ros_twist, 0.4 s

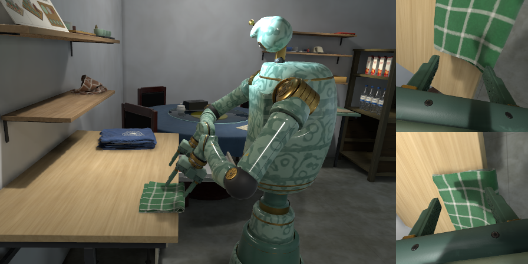R 414 -102 890, 52 2 -85, -85 0 -52, 71. L 413 99 888, 53 0 -85, -85 -1 -53, 71. Base. Camera 379 1150 1397, -3 -97 -26, -100 2 5

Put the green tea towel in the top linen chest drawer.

right_twist: {linear: {x: -0.102, y: -0.006, z: -0.020}, angular: {x: 0.00, y: -0.60, z: -0.01}}
right_gripper: {position: 0.067}
left_twist: {linear: {x: -0.094, y: 0.007, z: -0.020}, angular: {x: 0.01, y: -0.62, z: 0.00}}
left_gripper: {position: 0.066}
cmd_vel: {linear: {x: 0.000, y: 0.000}, angular: {z: 0.000}}
